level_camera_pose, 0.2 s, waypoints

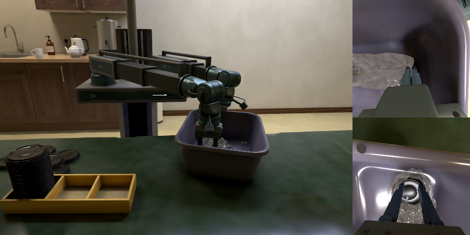R 104 398 651, 1 100 1, -98 1 22, 34. L 162 394 861, -18 98 0, 22 4 98, 3. Camera 426, 0 35 94, 100 -1 0
R526599413501600501402501522034 L540598465482598500522504598003

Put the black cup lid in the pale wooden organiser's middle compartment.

R526600413501600500402501522034 L541598467477597504523501597000
